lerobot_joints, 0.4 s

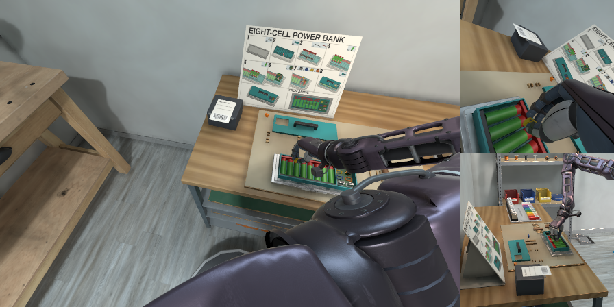R joints 30 104 -85 128 -16 -26 111, 301 -379 85, 9 4 -100, 99 -9 9, 4, tips 12 32 104, 21 48 105, 6 49 105, -8 35 48, -18 34 43. Torso joints 705. Base. Camera 112 -36 613, 49 -25 -84, -46 -89 0
{"j1.pos": 29.9, "j2.pos": 104.5, "j3.pos": -84.9, "j4.pos": 128.4, "j5.pos": -16.3, "j6.pos": -26.2, "j7.pos": 111.5, "grip.pos": 4, "thumb_x.pos": 12.3, "thumb_y.pos": 32.1, "thumb_z.pos": 104.4, "index_x.pos": 20.6, "index_y.pos": 47.8, "index_z.pos": 105.3, "middle_x.pos": 5.7, "middle_y.pos": 48.8, "middle_z.pos": 105.1, "ring_x.pos": -8.4, "ring_y.pos": 34.6, "ring_z.pos": 47.5, "little_x.pos": -18.1, "little_y.pos": 34.4, "little_z.pos": 43.4, "t1.pos": 704.7, "forward.pos": 0.0, "left.pos": 0.0, "turn_left.pos": 0.0}

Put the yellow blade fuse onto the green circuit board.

{"j1.pos": 44.7, "j2.pos": 112.5, "j3.pos": -108.7, "j4.pos": 125.2, "j5.pos": -32.1, "j6.pos": -33.4, "j7.pos": 139.0, "grip.pos": 0, "thumb_x.pos": 13.8, "thumb_y.pos": 43.2, "thumb_z.pos": 100.6, "index_x.pos": 19.2, "index_y.pos": 42.9, "index_z.pos": 103.4, "middle_x.pos": 5.4, "middle_y.pos": 43.0, "middle_z.pos": 102.3, "ring_x.pos": -8.5, "ring_y.pos": 34.7, "ring_z.pos": 47.4, "little_x.pos": -17.9, "little_y.pos": 34.8, "little_z.pos": 42.9, "t1.pos": 703.7, "forward.pos": 0.0, "left.pos": 0.0, "turn_left.pos": 0.0}
